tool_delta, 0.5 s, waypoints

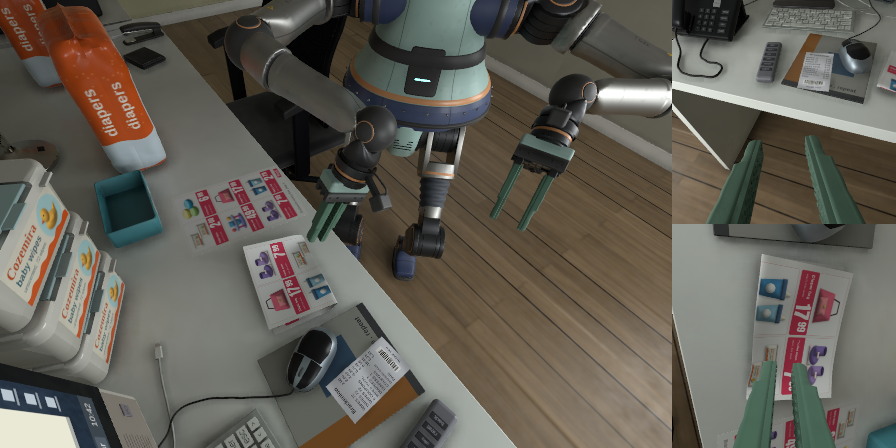R -11 537 415, -36 92 -18, -82 -40 -40, 12. L 313 457 400, -42 62 -67, -84 1 54, 35. Camera 645, 3 77 63, 100 -4 0

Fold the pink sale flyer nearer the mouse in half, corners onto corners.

R558492543508499505488 L500500500
